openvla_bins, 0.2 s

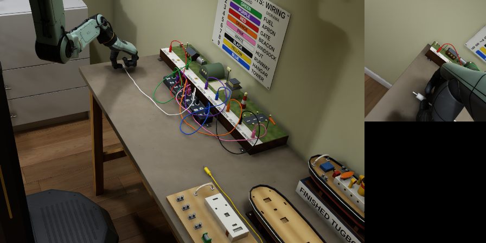R -253 -236 1770, -8 78 62, 89 -22 39, 7, tips 22 37 128, 24 75 130, 7 52 89, -13 48 79. Base. Camera 916, 10 -79 -60

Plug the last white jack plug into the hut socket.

127 133 133 128 128 128 20 128 128 128 128 128 128 128 128 128 128 128 128 128 128 128
